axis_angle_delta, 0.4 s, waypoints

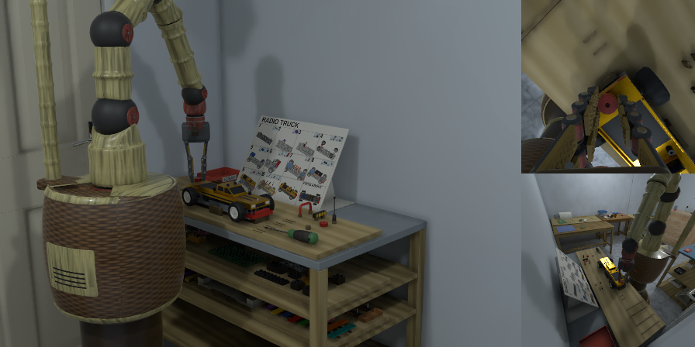R 465 23 111, 0 0 -100, 56 -83 0, 23. Camera -1469 -1260 697, 85 46 -25, 47 -88 -1

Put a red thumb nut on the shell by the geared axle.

position: -0.2 -0.1 -0.2; rotation: -0.01 -0.01 -1.00 56.9; gripper: 0.0
